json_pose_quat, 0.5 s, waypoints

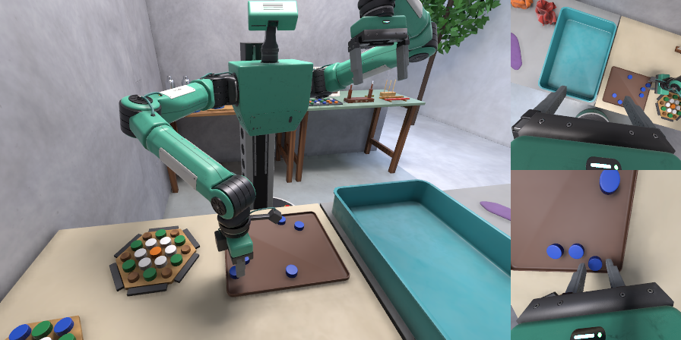R 697 -319 824, -2 0 -100, 100 4 -2, 39. L 620 59 1230, 39 1 -92, -4 -100 -3, 110. Base. Camera 1081 -391 1313, -83 26 -50, 30 95 -1
{"right": {"position": [0.697, -0.319, 0.824], "rotation": [0.006, -0.693, -0.721, 0.004], "gripper": 0.039}, "left": {"position": [0.620, 0.059, 1.230], "rotation": [0.010, -0.980, 0.020, -0.197], "gripper": 0.110}, "base": [0.000, 0.000, 0.000]}

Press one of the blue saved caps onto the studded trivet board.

{"right": {"position": [0.694, -0.320, 0.815], "rotation": [0.002, -0.680, -0.734, 0.002]}}
